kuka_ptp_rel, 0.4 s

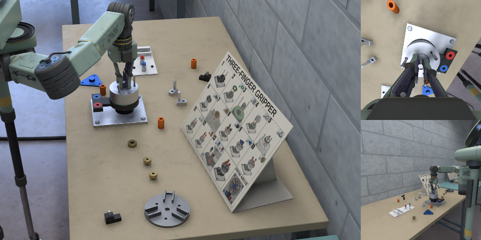R joints 58 108 -71 131 -64 92 -43, 548 68 121, 1 -1 -100, -87 -49 0, 10. Torso joints 618. Base. Camera 825 -1555 1139, -4 81 -58, 100 7 3

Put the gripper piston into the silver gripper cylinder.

PTP_REL {A1 0.02, A2 0.07, A3 0.08, A4 0.01, A5 0.07, A6 0.03, A7 0.05}
GRIP(24.5)
